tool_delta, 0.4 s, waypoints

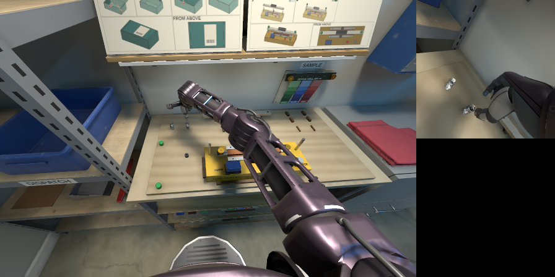R -112 439 536, 0 100 0, -33 0 94, 17, tips 12 18 104, 13 60 105, 5 36 62, -8 34 55, -18 33 50. Base. Camera 546, 0 75 66, 100 0 0

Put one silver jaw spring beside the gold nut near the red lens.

R496498549500500500499t500500500i499501500m500500500l500500500 B500500500
